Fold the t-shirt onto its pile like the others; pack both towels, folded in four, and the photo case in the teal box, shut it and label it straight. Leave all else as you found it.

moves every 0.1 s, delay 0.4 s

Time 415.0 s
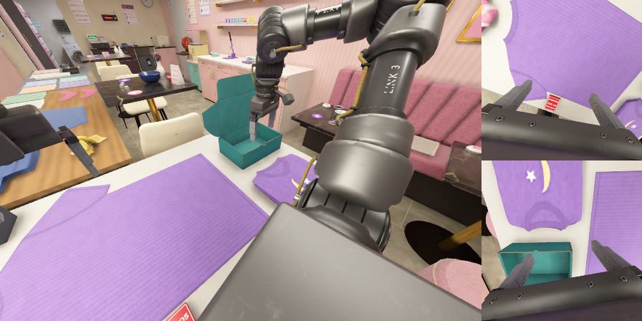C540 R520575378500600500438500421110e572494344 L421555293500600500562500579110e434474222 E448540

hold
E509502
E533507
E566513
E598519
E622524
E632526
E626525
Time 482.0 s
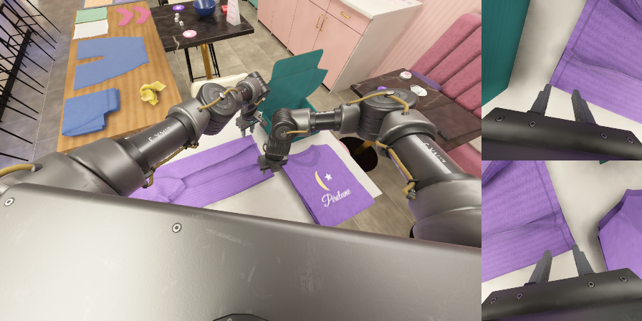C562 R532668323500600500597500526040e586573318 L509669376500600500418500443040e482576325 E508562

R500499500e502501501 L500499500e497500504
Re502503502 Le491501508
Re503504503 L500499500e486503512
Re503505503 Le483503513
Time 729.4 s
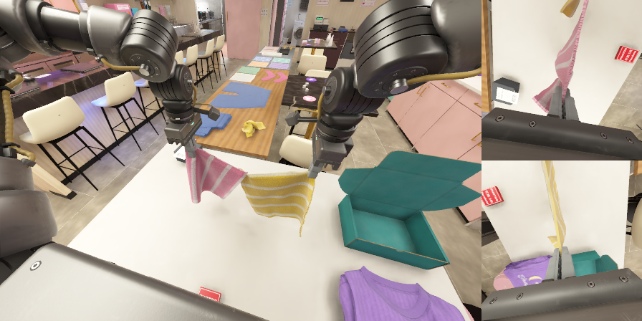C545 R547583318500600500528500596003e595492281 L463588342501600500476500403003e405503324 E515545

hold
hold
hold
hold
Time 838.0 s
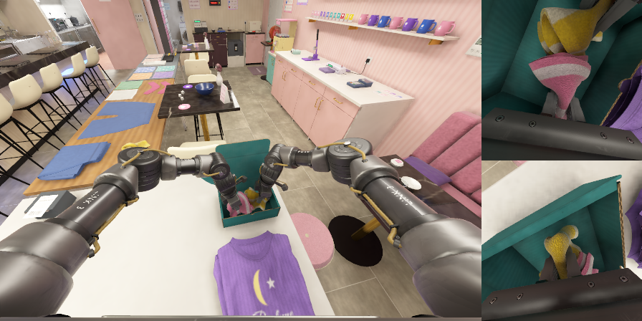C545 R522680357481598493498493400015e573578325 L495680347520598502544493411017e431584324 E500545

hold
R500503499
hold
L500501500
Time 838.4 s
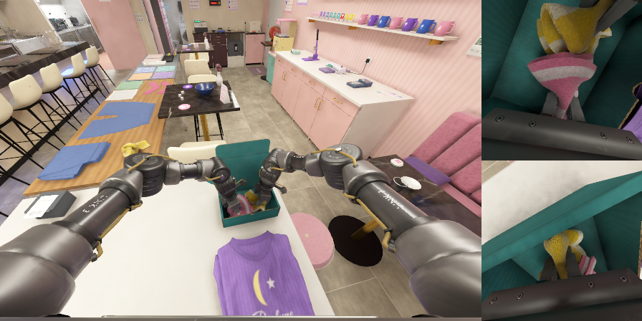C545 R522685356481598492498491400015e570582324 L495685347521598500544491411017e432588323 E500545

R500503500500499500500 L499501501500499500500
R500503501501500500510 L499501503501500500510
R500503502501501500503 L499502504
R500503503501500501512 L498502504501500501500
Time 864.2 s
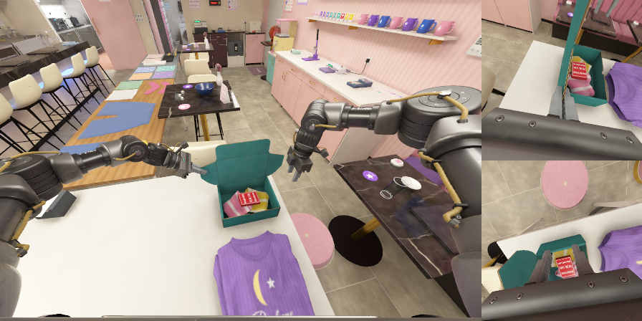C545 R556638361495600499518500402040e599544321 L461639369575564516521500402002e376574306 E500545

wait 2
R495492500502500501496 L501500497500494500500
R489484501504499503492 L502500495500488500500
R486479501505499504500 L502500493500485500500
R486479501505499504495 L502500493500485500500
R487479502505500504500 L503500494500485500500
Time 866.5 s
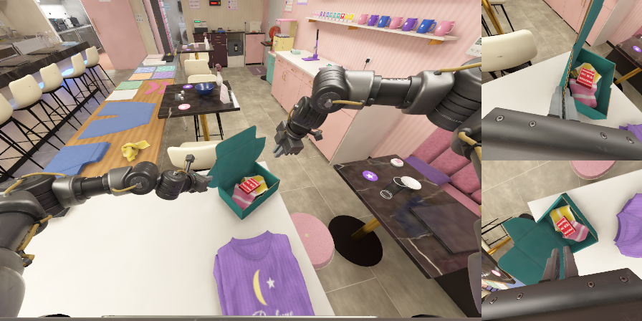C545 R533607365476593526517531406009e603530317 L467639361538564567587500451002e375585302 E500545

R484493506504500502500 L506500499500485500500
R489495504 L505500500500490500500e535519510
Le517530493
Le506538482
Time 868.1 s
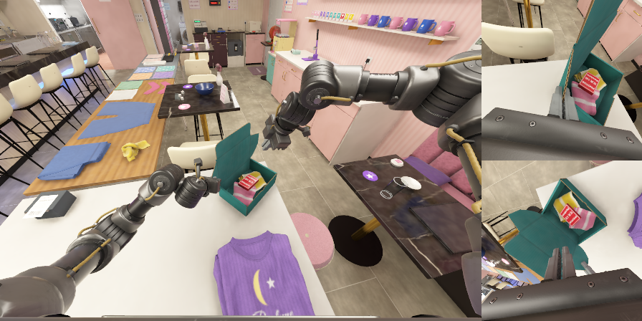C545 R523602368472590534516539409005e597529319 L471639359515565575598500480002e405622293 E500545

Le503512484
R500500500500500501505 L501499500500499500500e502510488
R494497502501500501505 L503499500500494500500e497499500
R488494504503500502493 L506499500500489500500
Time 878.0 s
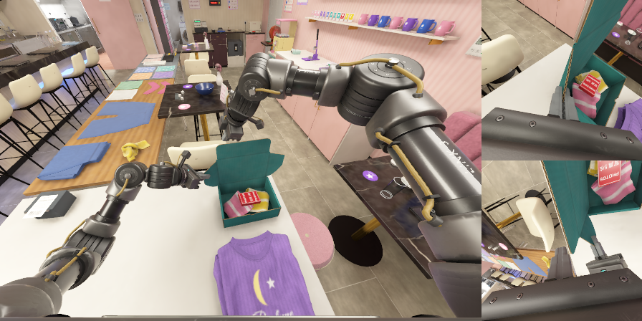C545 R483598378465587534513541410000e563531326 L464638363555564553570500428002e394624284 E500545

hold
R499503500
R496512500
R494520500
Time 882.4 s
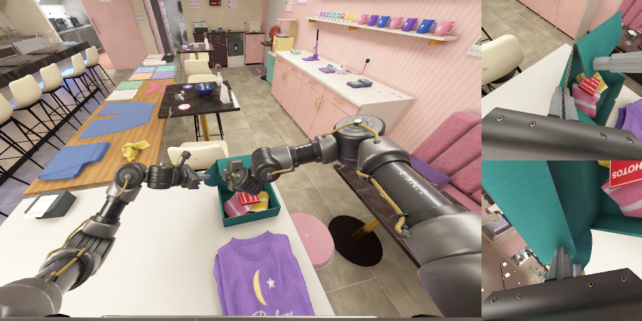C545 R484632365459557572501579438000e572562328 L464639363555564554570500429002e394624284 E500545

R502495496496500499500
R503489491491499498500
R503484490489499497500
R504483492489499497500
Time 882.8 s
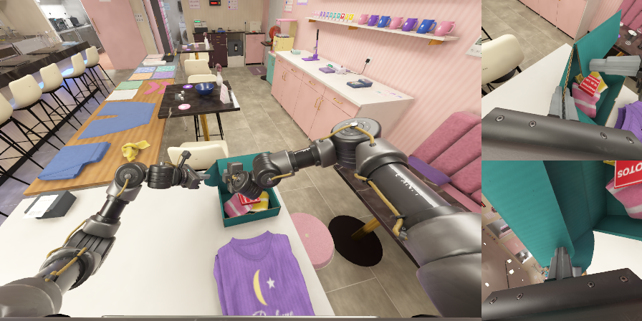C545 R484634365460554574501581441000e572564328 L464639363555564554570500429002e394624284 E500545

R505482494489499497500
R506482497489499497500
R508482499490499497500e502474501
R510483501490499497500
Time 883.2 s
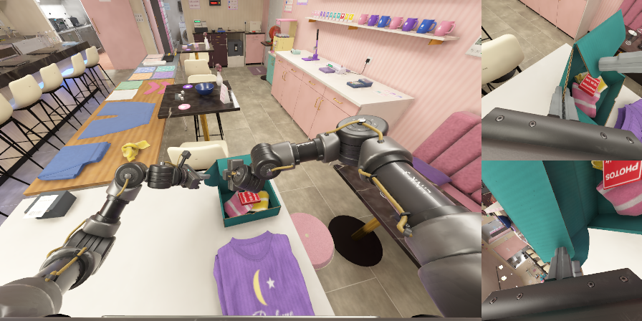C545 R485629362460563567503574433000e573562328 L464639363555564554570500429002e394624284 E500545

R512484502491499497500
R512485503492499498500
R509490502495499499500
hold
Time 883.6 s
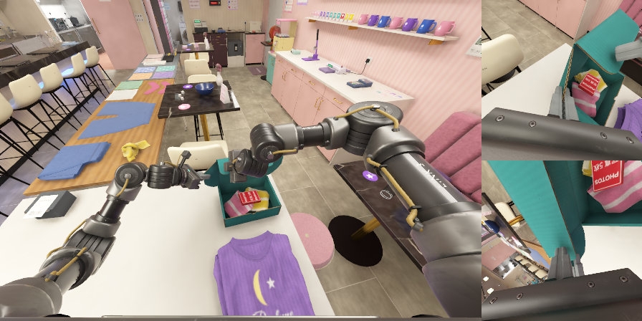C545 R487622360462573556507563423000e573554328 L464639363555564553570500428002e394624284 E500545

L500500500
hold
hold
hold
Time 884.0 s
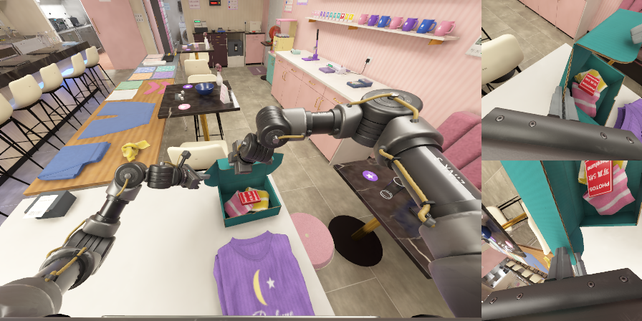C545 R491617361463579549510555417000e577547327 L464639363555564553570500428002e394624284 E500545

R502494503498500499500
R504487506496499499500
R504482509495499499500
R504483508495499499500
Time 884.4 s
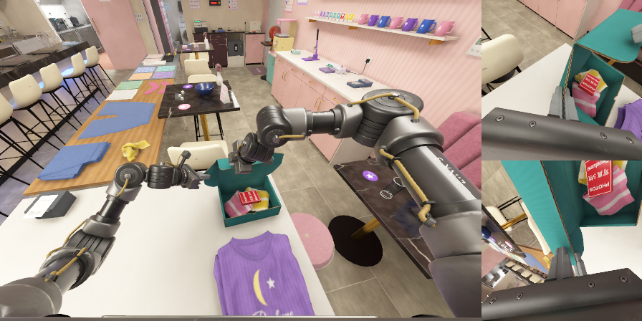C545 R491617361463579549510555417000e577547327 L464639363555564553570500428002e394624284 E500545

R503489505
hold
R500499500
hold
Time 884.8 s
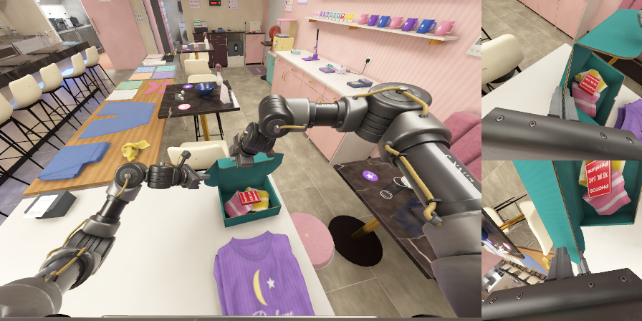C545 R493612364464582544511551415000e578544327 L464639363555564553570500428002e394624284 E500545

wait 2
R518494508497500501500
R537488517494501502510
R548487522493501502507e541493490
R549490522492500502509e535494490
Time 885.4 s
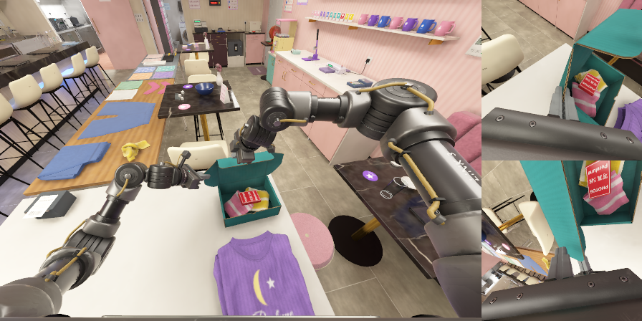C545 R493610365464583543512549414000e578542327 L464639363555564553570500428002e394624284 E500545

R546494520491499502500e529497491
R543496520491498503500e525500492
R541498519491498503500
R541500519490498503508
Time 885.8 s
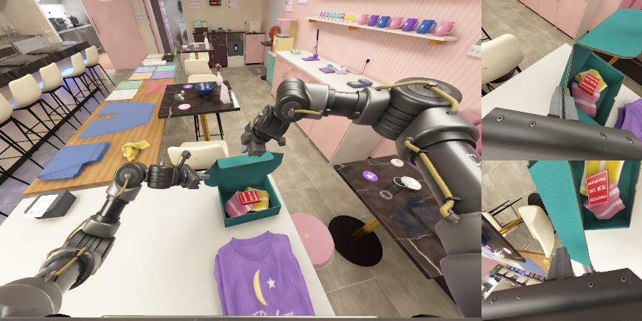C545 R505607370463585538510544411005e588540324 L464639363555564554570500428002e394624284 E500545

R543505519489497503500
R544511520488495503506
R544519519486494503500
R542524518485493504506e461503514
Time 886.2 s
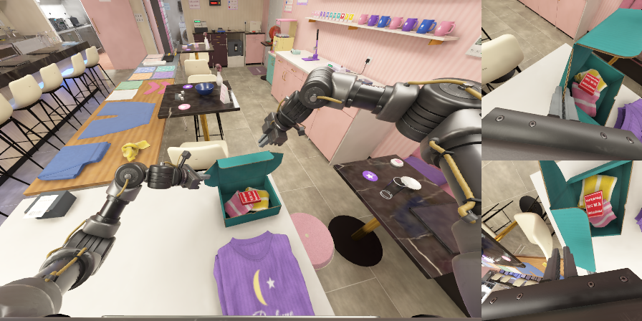C545 R522605378459587526511533406008e599540321 L464639363555564553570500428002e394624284 E500545

R537526517487494505500
R532523516490495505500
R525522513492496504500e460540511
R518522509494496502500e478544503
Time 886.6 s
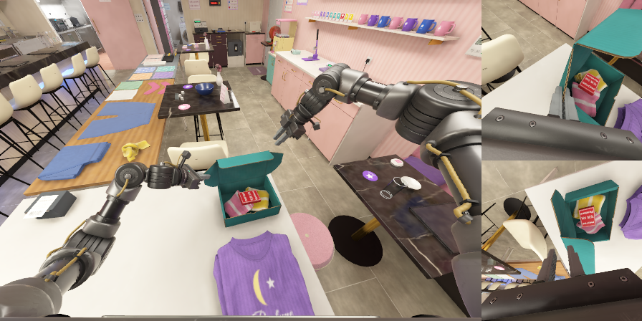C545 R539609386454588508516517403022e596541322 L464639363555564554570500429002e393624284 E500545

R512524503496497501500e491540499
R505525500498499501503e500527499
R498523499e503515499
R493522498
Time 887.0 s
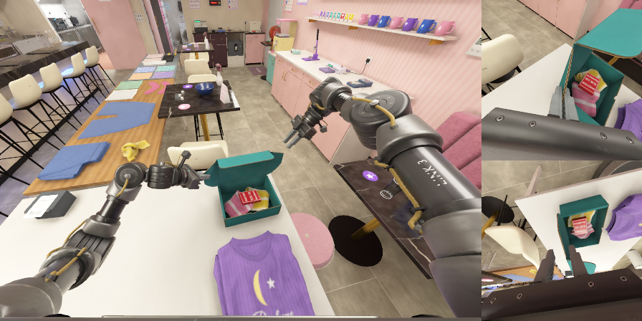C545 R553619392448585491522503403028e577550327 L465639363555564553570500428002e394624284 E500545

R486521497
R480520495500500500497
R480516495
R488508497
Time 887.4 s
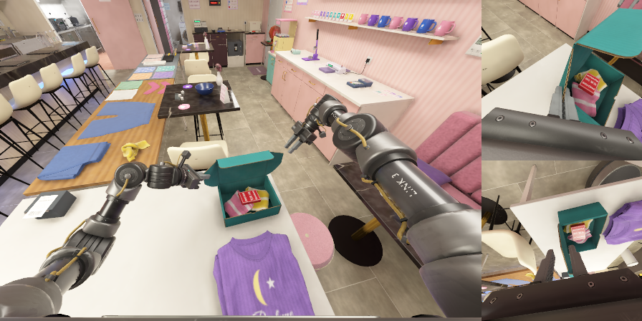C545 R555628393447584486525500403029e575562327 L464639363555564554570500428002e394624284 E500545

hold
R500500499
hold
hold
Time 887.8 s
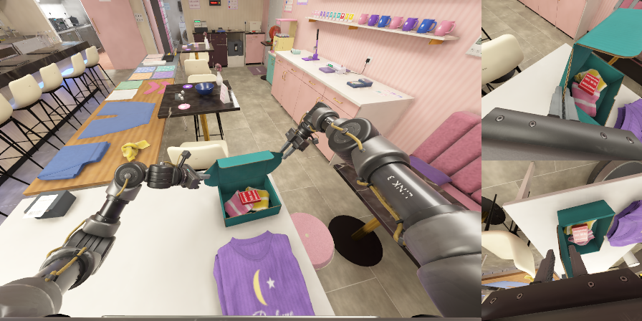C545 R549636391447584486525500403028e573565327 L464638363555564553570500428002e394624284 E500545

hold
hold
hold
R500499500
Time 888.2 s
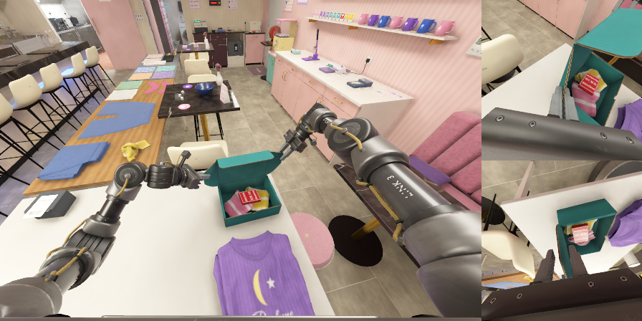C545 R548637391447584486525500403028e572565328 L464638363555564554570500428002e394624284 E500545

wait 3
R501500500500500500472
hold
R500500499
hold
hold
R500499499500500500500
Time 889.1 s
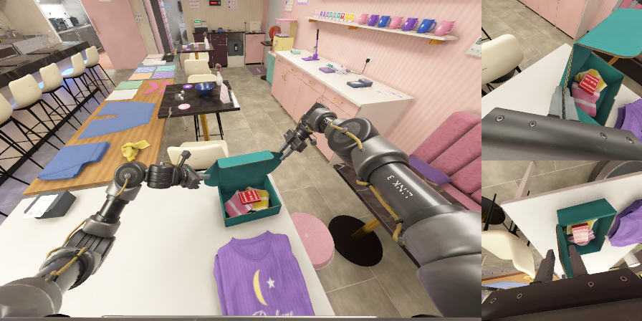C545 R548636391447584486525500403026e572564328 L464638363555564553570500428002e394624284 E500545

hold
hold
R500500500
hold
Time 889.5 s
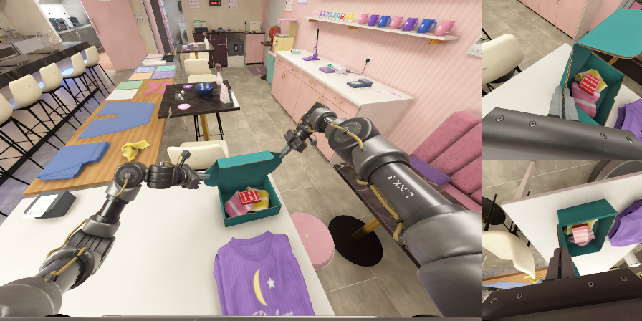C545 R548636391447584486525500403002e573564328 L464638363555564554570500428002e394624284 E500545

hold
R500500497500506500500
R501500494500511500500
R501500491500514500500
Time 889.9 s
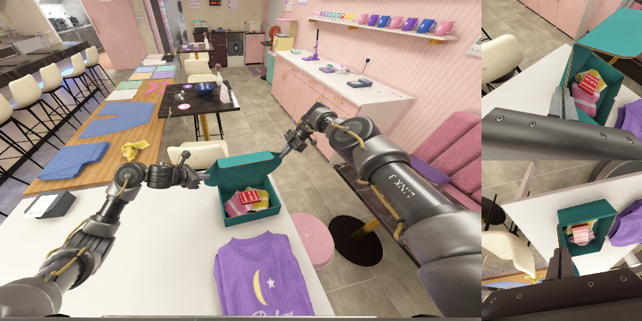C545 R548636391447584486525500403002e573564328 L464638363555564554570500428002e394624284 E500545

R501501490500514500500
R501500491499514501500 Le497497501
R500500492499514501500
R500500492499514501500 Le494494501
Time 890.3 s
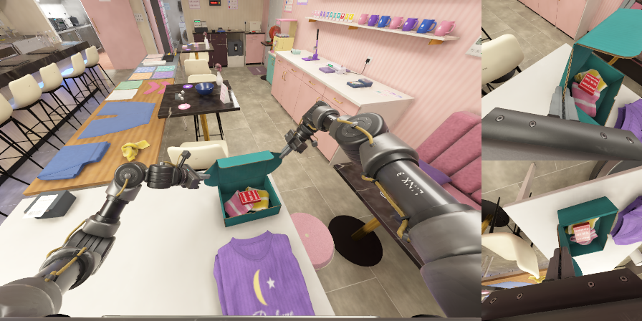C545 R548636390447584491518500402002e577560327 L464638363555564554570500428002e394624284 E500545

R499500492500514501500 L501500500500499500500
R499500492500514501500 L501500499500498500500e495497500
R498500492500514501500 L502500498500497500500
R498500492500514501500 L502500498499497500500
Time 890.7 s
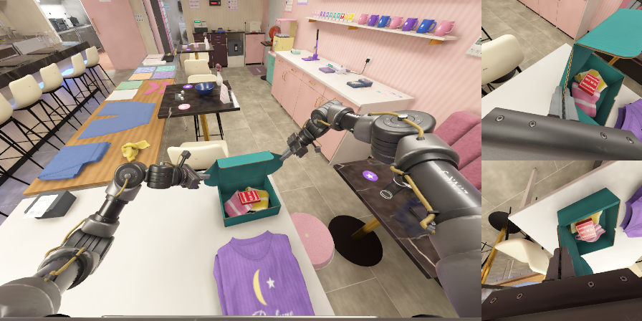C545 R548637387446584501498500400002e594558324 L464638363555564554570500429002e393623284 E500545

R498500492500514501500 L502500499499497500500
R497500491500514501500 L503501498499494500500
R497499491500514501500 L504501497499491500500
R497499491500514501500 L505500496500488500500
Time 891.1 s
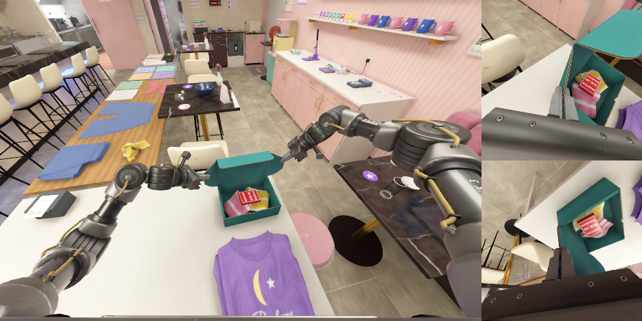C545 R548637383448584512479501402002e607560318 L464639363553564555572500430002e391622284 E500545

R496500492500513502500 L505500496500487500500
R496500492500513501500 L505500497500486500500
R495500492500514501500 L506501497499486500500
R495500492500514501500 L506500497499486500500
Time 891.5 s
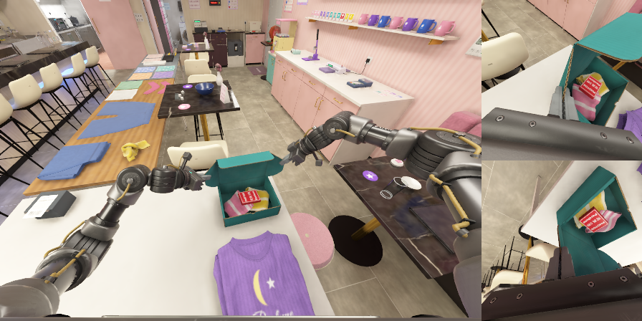C545 R547636380451584522459501409002e614563314 L465639362549564559577500436002e393624283 E500545

R495500493500513501500 L506500497500487500500
R495500493500513501500 L505500498500487500500
R495500493500513501500 L505500498500487500500
R494500493500514500500 L506500499500487500500e527510499
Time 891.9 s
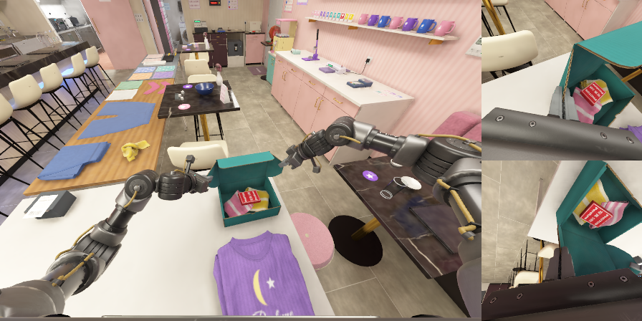C545 R546636377456584531442500418002e618566311 L467638361537564568588500452002e398627282 E500545

R495500494500513500500 L505501498499488500500e525510498
R496500496500508500500 L503501498499492500500e516506498
Le506502500
L500501501e502502500
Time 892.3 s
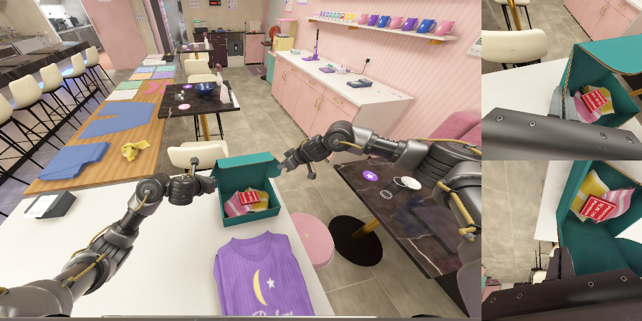C545 R544637374463584539428500431002e619568310 L469638360523564573595500469002e405630282 E500545

Le503502500
Le503502499
Le503502499
Le503502500
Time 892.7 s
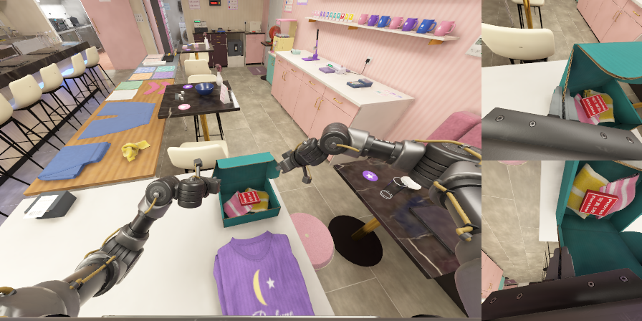C545 R542637373468584543420500440002e617568311 L471639359515564575598500480002e411633282 E500545

hold
hold
hold
hold
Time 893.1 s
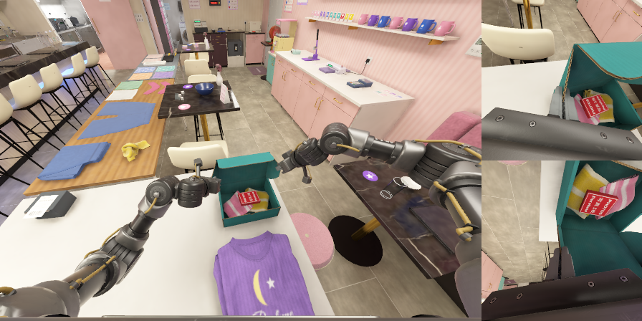C545 R543637373467584543420500440002e617568311 L471639359515564575598500480002e411633282 E500545

hold
L500502500
R500501499 L500502501
hold
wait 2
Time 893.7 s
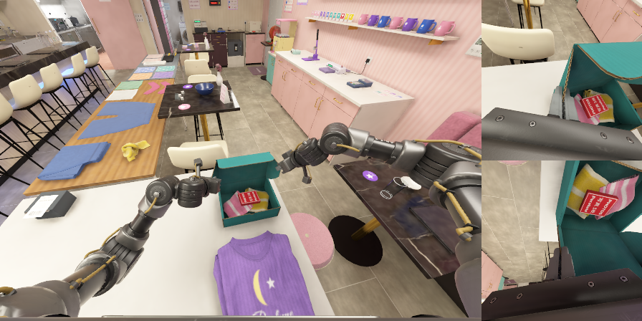C545 R543637373467584543420500440002e617568311 L471639359515564575598500480002e411633282 E500545

hold
R498501498500505500500 L504502500500500500510
R496501497500509500500 L507502499
R494500496500511500500 L508501499
R494500496500511500500 L508501499499500500505
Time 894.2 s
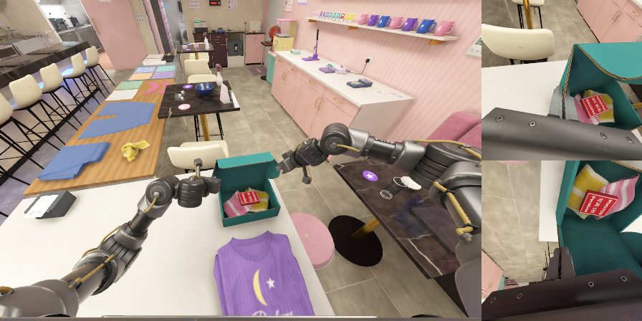C545 R543637372467584543420500440002e617568311 L471639359515564575598500480002e410632283 E500545

R494500497500511500500 L509500499499501500500
R494500497500511500500 L509500499500502500504
R493500498499511500500 L508500499500503500500
R492500498499511500500 L506500500500505500504
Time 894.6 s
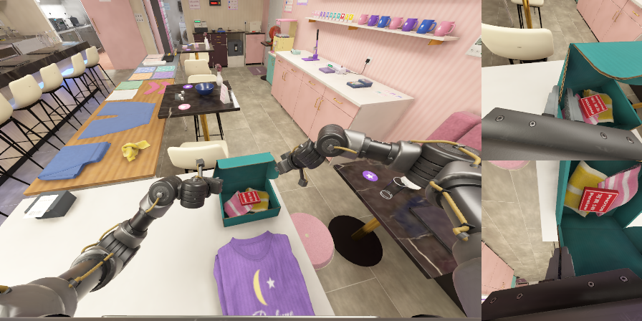C545 R541637371473584547413500450002e616569312 L473639359515564575598500480017e409630284 E500545

R492500498500511501500 L507500499500505499500
R492500497500511501500e483498509 L508500499500505500504
R492501497501512501500e480496510 L509500498500504500500
R492501497501513501500e478498510 L509501498500503500500
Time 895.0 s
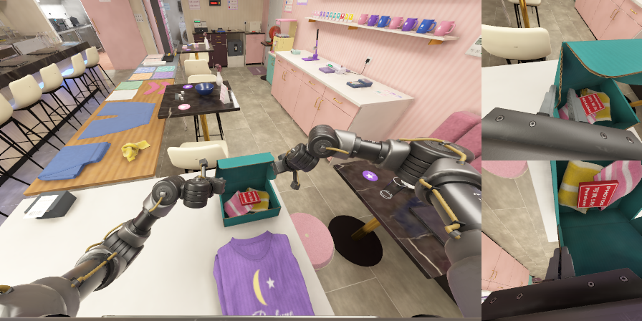C545 R539637370481584551406500465002e611569315 L476639359517564575597500478026e411631285 E500545

R493501496502511501500 L507501498501503500500
R494502496503507501500 L506501497501503500503
R497504494505504501500 L505502494502502500500
R500506491507501502500 L505503491502502500500
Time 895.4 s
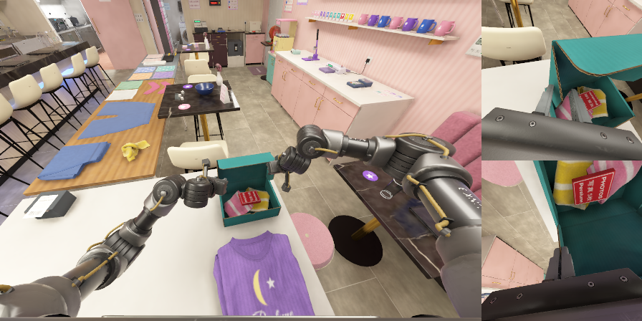C545 R537637369490583555402500481002e604568319 L479639358521564574596500472031e411631285 E500545

R502508488510500502500 L504505488503502500500
R502509487512499503500 L504506487503502500500
R501506491508499502500 L500505491
L500503496
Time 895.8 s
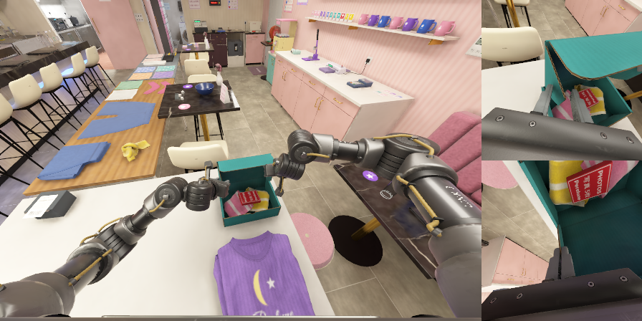C545 R535638367494580560400499491002e599570320 L481640356523563574595501470034e406627288 E500545

R499500499501500500500
R499500499
hold
hold
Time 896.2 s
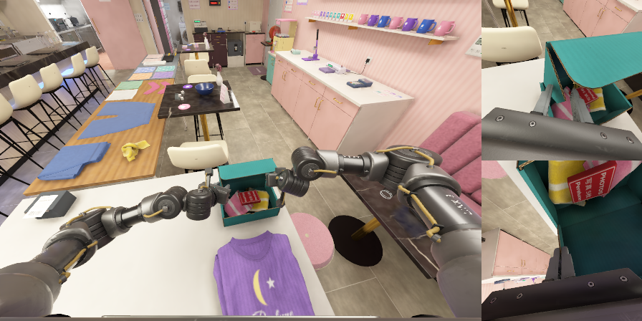C545 R536641363492571570400498491002e604576317 L482642353524561576595503468034e394616294 E500545

hold
R500503497504500501500 L504502496501502500500
R500506494508500502500 L504505493502502501503
R501508491510499502500e518510488 L504507491503503501500
R501508491510499502500e515495494 L502507492
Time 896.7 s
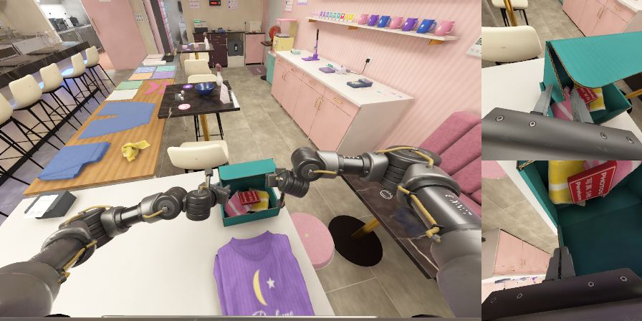C545 R536641363492571570400498491002e604576317 L482642352524561576595502468034e394615295 E500545

R500508492508499502500e504477505 L502507492502502500500
R499508493507499502500e489464515 L503508491501502500500
R500507494506499502500e472459522 L499506494502502501500e509484512
R503504497504500501500e480476514 L497505497e513479516
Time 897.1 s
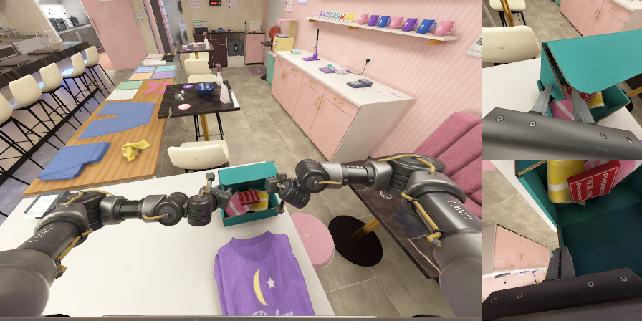C545 R536643361490563577401496490002e608580314 L483644350526559577594504465037e392604303 E500545

Re502504499
Re517521489
Re515524488
Re517529485
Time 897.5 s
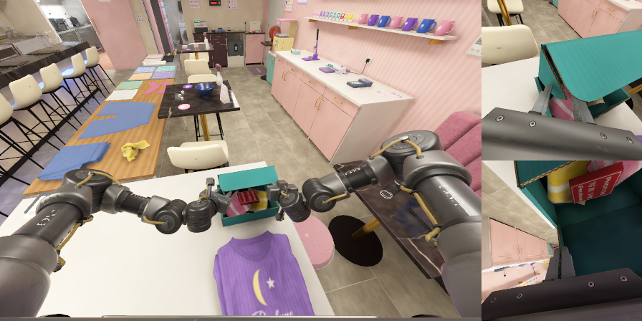C545 R536646358488554583401495489002e603568319 L483647347527558577593506464037e396592312 E500545

Re515531484
Re512531484
Re514539478
Re516543475
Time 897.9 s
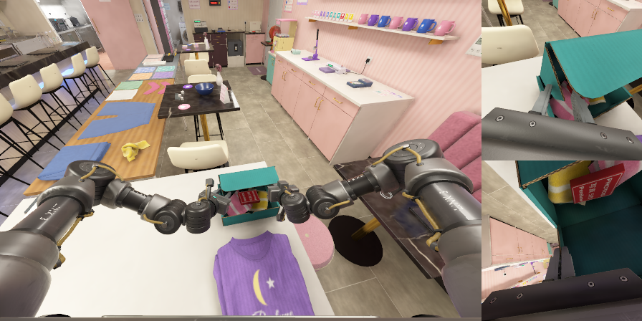C545 R537646358489554583401495490002e606572317 L483647347527557578593506464037e398588315 E500545

Re519565461
Re512555465
Re507550466
Re502546468
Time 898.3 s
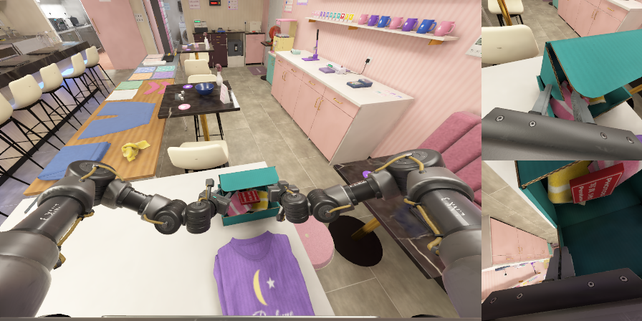C545 R537646358489554583401495490002e610577314 L483647347527557578593506464037e398588315 E500545

Re498535475
Re496535474
Re494535472
Re491535470 L501499500
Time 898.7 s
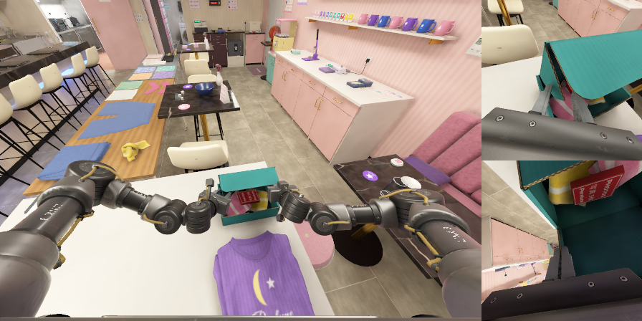C545 R537646358489555583401495490002e615599300 L483647347527557578593506464037e398588315 E500545

Re488535469
Re485535468
Re481533468
Re477533467
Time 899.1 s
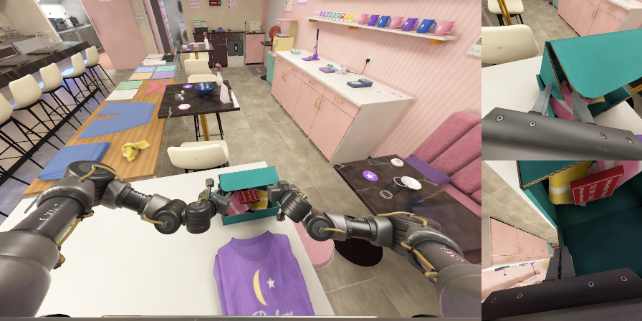C545 R537646358489554583401495490002e614612290 L483647347527557577593506464037e398588315 E500545

R500503497503499501500e482526470 L503502497
R500507494507499502500e493516476 L504506494502501500500e533479521
R501509493510499502500 L503508493503502501500e545479524
R502510493510499502500 L501508494503502501503e544495515
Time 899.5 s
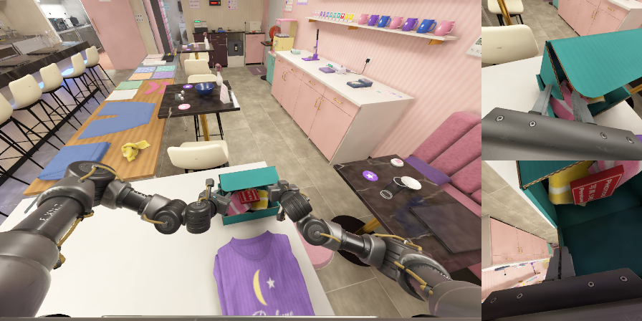C545 R537646359489554583401495490002e608626277 L483647347527557577593506464037e398588315 E500545

R502511493510498501500 L500509494503501501500e532517503
R501511493510498501500 L499510494503501501500e522528495
R501511493510497501500 L502511492503502501500e502542483
R501511494510497500500 L502511493e479555466
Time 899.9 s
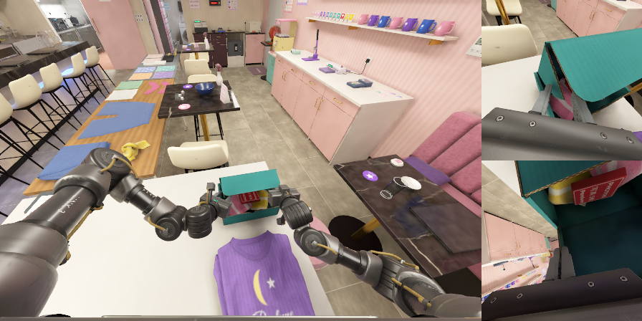C545 R538648357487545588401495488002e604633267 L484649345528556578592507462037e408582321 E500545

R501509495508497500500 L498508496503501501500e473549466
L495504500502500501500e484526479
R499501499
hold
